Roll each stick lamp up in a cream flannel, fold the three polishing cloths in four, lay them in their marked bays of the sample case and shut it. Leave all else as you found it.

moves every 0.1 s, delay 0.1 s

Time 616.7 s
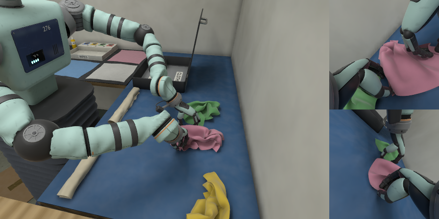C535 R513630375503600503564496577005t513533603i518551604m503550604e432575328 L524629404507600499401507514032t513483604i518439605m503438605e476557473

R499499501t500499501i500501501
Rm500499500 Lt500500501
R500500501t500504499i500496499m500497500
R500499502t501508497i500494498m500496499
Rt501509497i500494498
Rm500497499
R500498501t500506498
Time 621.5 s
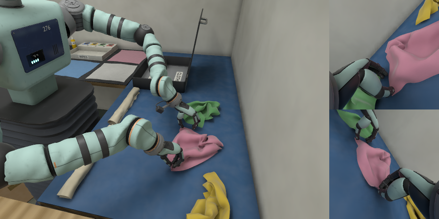C535 R505627354503600501597497526000t513536602i517548604m503546604e418575311 L524629404507600499401507514032t513483604i518439605m503438605e476557473

R498499497
hold
hold
hold
L499499500500503500500
L499499499500507500500
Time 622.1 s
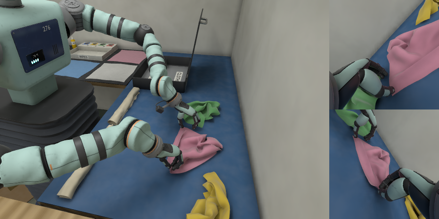C535 R505627352503600501597497524000t513536602i517548604m503546604e417575310 L524629404507600499401507514032t513483604i518439605m503438605e476557473

R500498502500499500500 L498498499500510500500
L498497499500511501500
L499496499500512501500
R499499502 L498496499500513500500e502493504
R499499502500499500500 L497497498500514500500t499500500e501493504
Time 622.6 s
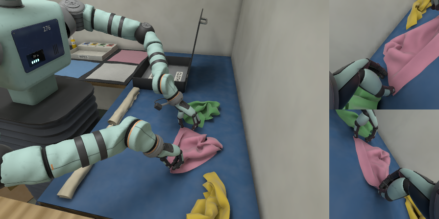C535 R505627353503600501597497525000t513536602i517548604m503546604e417575310 L523628403506600498406506532032t513483605i518439605m503438605e476555476

R499499502 L497497498500514501500
L497497498500515501500
R499499502 L497499498500516501500
R500499502500499499500 L497499498500517501500
R500499502 L496498498500518501500
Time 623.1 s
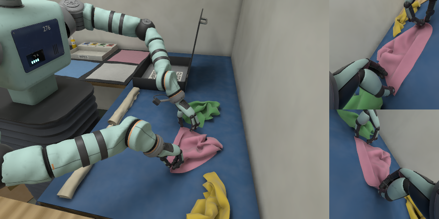C535 R505627354503600501597497526000t513536602i517548604m503546604e417575311 L522628401504600497418505558032t513483605i518439605m503438605e477552478

L496499498500516501500
R499498502 L497499499500512500500e502490492
R499498502500499500500 L498501500500509500500
L499502501501506500500
hold
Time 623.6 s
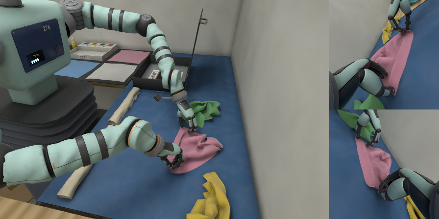C535 R506627354504600501596496527000t513536602i517548604m503546604e418575311 L521628400502600497437504577032t513483605i518439605m503438605e478547477

L498499500
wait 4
L498499501
Lt501500500
hold
hold
L498500501
hold
L498501500t501501500
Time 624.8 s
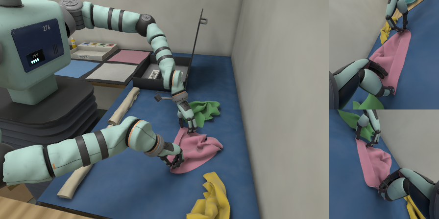C535 R505627354504600501596496527000t513536602i517548604m503546604e418575311 L521629400502600498438503579031t512482604i518439605m503438605e478547476

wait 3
Lt502502500
L499500501499500500500
Lt501499500i500502500
L499501500t501494499i500505499m500501500
Lt500501501i500501500
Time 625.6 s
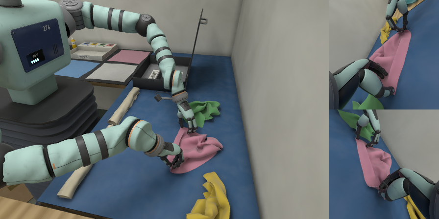C535 R506627354504600501596496527000t513536602i517548604m503546604e418575311 L521629400502600497438503579031t512483604i518440605m503438605e478547476

Lt501496500i500502500
L500500499t501499500i500499500m500501500
Lt501497500i500502500
Lt501492499i500504499m500502500
Lt501498500i500499500m500500501
Lt501494499i500502499m500501500
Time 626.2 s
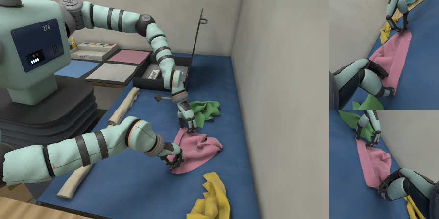C535 R505627354504600501596496527000t513536602i517548604m503546604e418575311 L521629400502600497438503579028t512482604i518444605m503440605e478547476

Lt501500500i500498500m500502500
L499501499t501496500i500501500m500501500
Lt501490498i500504499m500502499
Lt502485497i500508499m500503499
Lt502485497m500504499
Lt501501501i500496502m500499501
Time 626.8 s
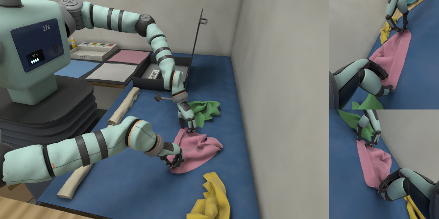C535 R505627354504600501596496527000t513536602i517548604m503546604e418575311 L521629400502600497438503579017t513475603i518448604m503443604e478547475

L499499500t500501501i500499501m500501501
Lt500497500i500502500m500502500
L499500501t500497500i500504499
Lm500503499
L499500500t500499500m500502500
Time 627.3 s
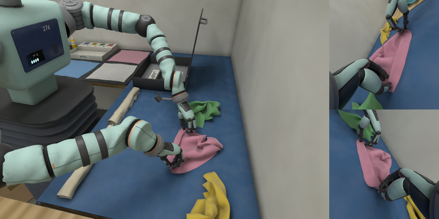C535 R505627354504600501596496527000t513536602i517548604m503546604e418575311 L521629400502600497438504579012t514472603i518450604m503445604e478547475

hold
L500501499
Li500499500
Lt499500500
Lt499503501i500496501m500499501
L499499500
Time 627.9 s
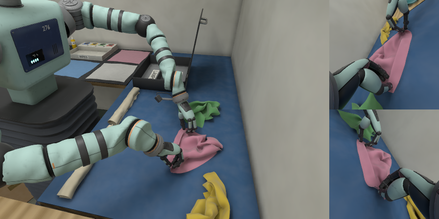C535 R505627354504600501596496527000t513536602i517548604m503546604e418575311 L521629399502600497438503579012t513473604i518450604m503447605e478548475

Lt500504501i500497501
hold
Lt500503501
Lt500503501
Lt500502501i500501500m500502500
Lt500498499i500502499m500502499
L499500501t500500501i500501500m500501500
Lt500499500m500501500
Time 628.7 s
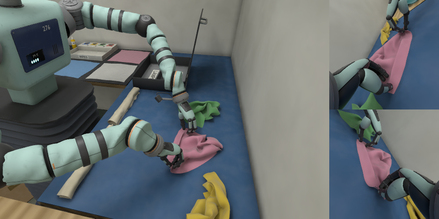C535 R505627354504600501596496527000t513536602i517548604m503546604e418575311 L522629399502600497438504579014t513474604i518447605m503448605e478547475

L500500500t501495499i500503500m500502500
Lt500497500i500502500m500503500
L500500500i500501500m500501500
L500500499t500493498i500502499m500502499
L500500500t500496500i500502500m500503500
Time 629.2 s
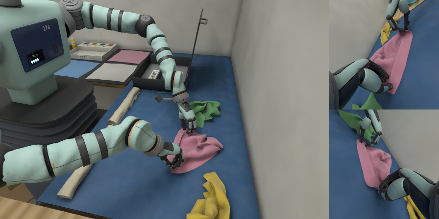C535 R505627354504600501596496527000t513536602i517548604m503546604e418575311 L522629399502600497438503579012t513474605i518449605m503450605e478547474

Lt500498499i500504500m500505500
Lt500501500
Li500504500m500505500
Li500504500m500506500
Li500504500m500505500
Li500505500m500506500
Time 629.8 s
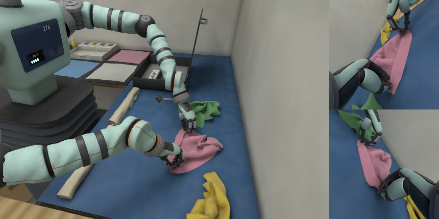C535 R506627354504600501596496527000t513536602i517548604m503546604e418575311 L522629398502600497438504579005t513472604i518454605m503456606e478547474

Li500505499
Li500505499m500502499
Lt500497499i500502499m501503498
Lt501492498i499504499m501504498
Lt501487496i499507497m501505498
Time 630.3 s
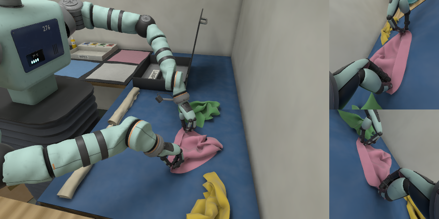C535 R506627354504600501596496527000t513536602i517548604m503546604e418575311 L522629398502600497438504579000t513472604i518460605m503460605e478548474

Lt501487496i499506497m500504498
L499500500m500503498
hold
Li500507497
hold
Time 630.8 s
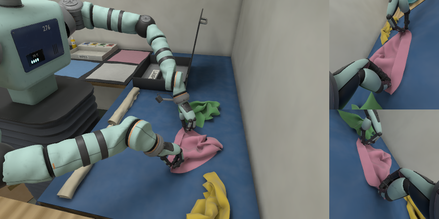C535 R505627354504600501596496527000t513536602i517548604m503546604e418575311 L522629399502600497438504579000t513468603i517461604m504464604e478548474

hold
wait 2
R499497500 L498496500
R499494500 L497492501500499500500
R498493500 L497490501500498500500
R498492500 L496488501m500503499
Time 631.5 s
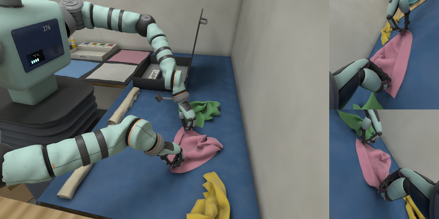C535 R506626354504600501596496528000t513536602i517548604m503546604e418575311 L522628399502600497437503578000t513467603i518461604m504464604e478547474

R498493499 L496489501500499500500
R498494500 L497491501500499500500t501490497
Lm501499499
R499498500
Lt501497499i499502499m501497500
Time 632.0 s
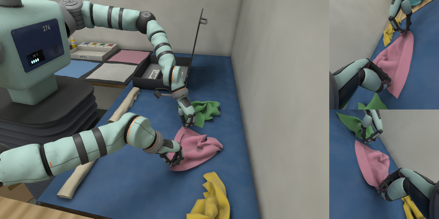C535 R505624354504600501596496527000t513536602i517548604m503546604e417574310 L521624399502600497436503577000t512467603i518461604m503463604e478544476

L498498500t501500500i499500500m500498501
Li499500500
L498499501500499500500t500501500i500498500m500497500
R499498501 L499499502500498500500t500501500i501495500m500494500
L499499502499497499500t500506501i500492500m500488501
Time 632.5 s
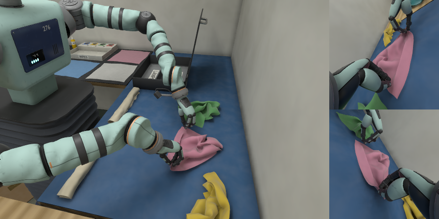C535 R505624354504600501596496527000t513536602i517548604m503546604e417574310 L521624399502600497435503576000t512468604i518458605m504459605e478544476

L499500502499496499500t500502501i500494500m500493501
L499500503500496500500t500507501i500491501m500491501
L499500502500496500500t500502500i500496500m500497500
L499501502500497499500t500507500i500492500m500493500
L499501502500497500500t500501500i500498500m500499500
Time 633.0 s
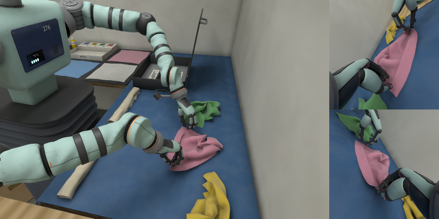C535 R505624354504600501596496527000t513536602i517548604m503546604e417574310 L521625400503600497430504571013t512473604i518449605m504448605e478546477

Lt500506500i500493500m500494500
L499500501499499500500t500508500i500492500m500492500
L499502501499499499500
L499503501
L498503500
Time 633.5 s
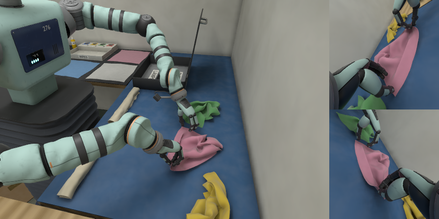C535 R505624354504600501596496527000t513536602i517548604m503546604e417574310 L522626400504600496428505569031t512482604i518439605m504438605e477548478

L499503500
L499503501
L499502501
L498501501
hold
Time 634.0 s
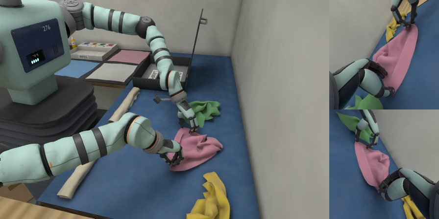C535 R505624354504600501596496527000t513536602i517548604m503546604e417574310 L522629400504600496428505569033t512483604i518438605m504437605e477550477

hold
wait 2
L499500501
L499501500
L499501500
hold
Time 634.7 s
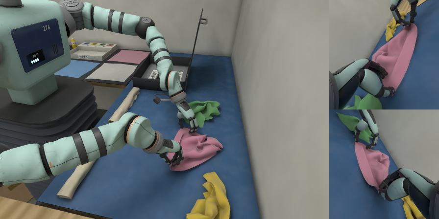C535 R505624354504600501596496527000t513536602i517548604m503546604e417574310 L522629400504600496428505569034t512484604i518438605m504437605e477550477

Lt501500500
Lt501501500
L499501501500500500500
Lt501497500i500502500m500501500
Lt501493499i500504499m500503499
L500500500t501500500i500501500m500501500
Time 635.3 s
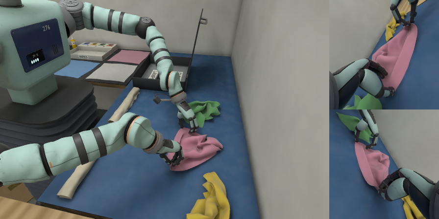C535 R505624354504600501596496527000t513536602i517548604m503546604e417574310 L522629400503600497428505569033t512483604i518439605m504438605e477550477

Lt501495500i500502500m500502500
L500500499t500499500i500500501
Lt500496500i500502500
Lt501500500i500501500m500502500
L500501500t501495499i500503499
Lt501497500i500501500m500501500
Lt501495500i500501500m500501500
Lt501491499i500504499m500502499
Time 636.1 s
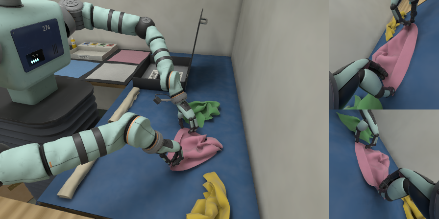C535 R505624354504600501596496527000t513536602i517548604m503546604e417574310 L522629400503600497428504569029t512484604i518443605m504441605e477550476

Lt501485497i500508498m500504498
L500501499t500497500i500501500m500501500
L500500499t500494499i500501500m500502500
L500500499t500501500i500496501m500498501
Lt501495499i500501500m500501500
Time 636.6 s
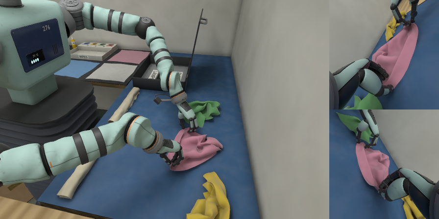C535 R505624354504600501596496527000t513536602i517548604m503546604e417574310 L522629400503600497428504569021t513479604i518446604m504444605e477550476

Lt500498500i500499500m500499500
Lt501493499i500503500m500502500
Lt501488498i500505499m500503499
Lt501487497i500506498m500504499
L500500499t500501501i500498501m500499501
L500500499t500500501i500500501m500501500
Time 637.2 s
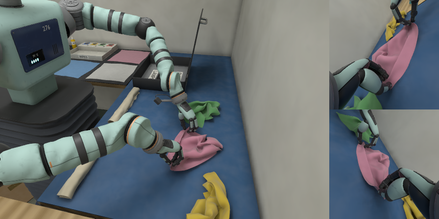C535 R505624354504600501596496527000t513536602i517548604m503546604e417574310 L522630399503600497428505569008t513470602i518451603m504447604e477550476

Lt500497499i500502500m500502500
Li500505499
Lt500506502i500496501m500499501
Lt500508502
L499499501t500510503m500497501
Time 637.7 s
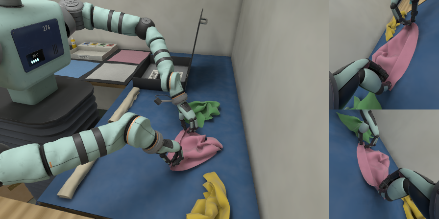C535 R505624354504600501596496527000t513536602i517548604m503546604e417574310 L523629399503600497428505569009t513470603i518449605m504448605e477550476

Lt500510502
Lt499510502
Lt499510502
Lt499510502
Lt500510502
Lt500508502i500501500m500501500
Lt500499500i500503499
L499501501t500494498i500505498m500503499
L499500501t500499500i500501500m500501500
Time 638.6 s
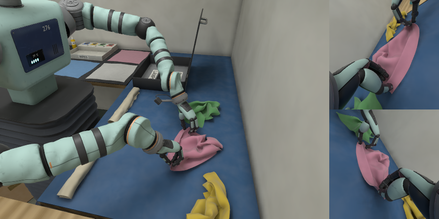C535 R505624354504600501596496527000t513536602i517548604m503546604e417574310 L523629399503600497428505569016t513475605i518446605m504446605e477550476

Lt500495499i500502500m500502500
Lt501491498i500504499m500502499
L500500500t501487496i499508497m500504498
Lt500501500i500499500m499500500
Lt500501500i500499500m500501500
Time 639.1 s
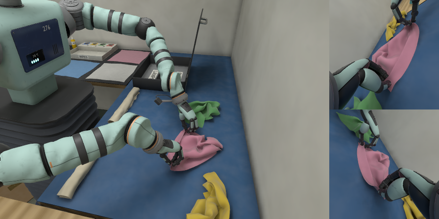C535 R505624354504600501596496527000t513536602i517548604m503546604e417574310 L523630399503600497428505569001t513465602i517453603m504450604e477550475

L499498500t500498499i500502500m500501500
L499499500t501493498i500505499m500503499
hold
L499500501i500504499
Lm500502500
L498501501m500501500
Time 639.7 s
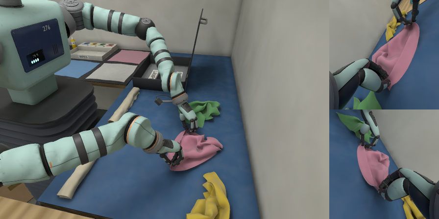C535 R505624354504600501596496527000t513536602i517548604m503546604e417574310 L523630399503600496428505569000t514465602i518453604m503452603e477551475

Lt500497499i500503499
L499500501t500499500i500502500m500500501
Lt500495498i499505498m500501500
L499500500t500494498
Lt500493497i499506498m500502499
hold
Lt501493498
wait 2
R499497501 L499499501t501492497
R499492501e500496503 L499494501e497504502
